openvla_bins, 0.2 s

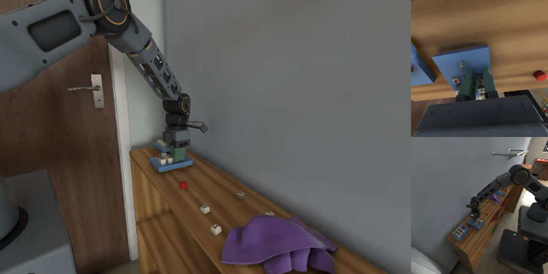R -100 68 742, -2 96 28, 55 25 -80, 17. Base. Camera 318, 2 -96 -28

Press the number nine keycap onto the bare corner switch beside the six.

128 128 128 128 128 128 87 128 128 128
